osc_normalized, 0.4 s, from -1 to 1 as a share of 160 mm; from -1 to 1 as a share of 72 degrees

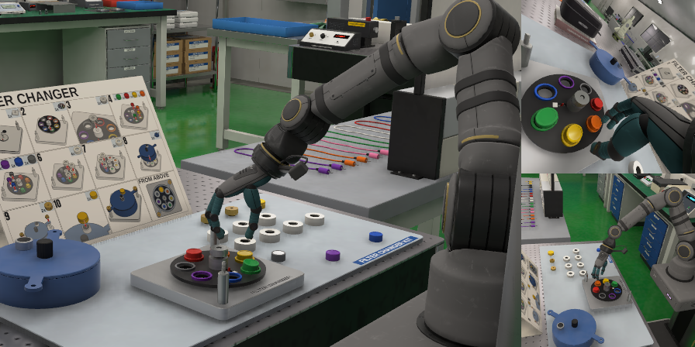R 499 -33 81, 0 -1 -100, 79 62 0, 33, tips 13 16 105, 21 62 105, 5 61 105. Base. Camera -357 995 537, 60 -76 -26, -78 -63 4

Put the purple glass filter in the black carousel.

[-0.269, -0.528, -0.031, -0.002, 0.006, 0.019, 0.19, 0.000, 0.000, 0.000, 0.000, 0.000, 0.000, 0.000, 0.000, 0.000, 0.000, 0.000, 0.000]
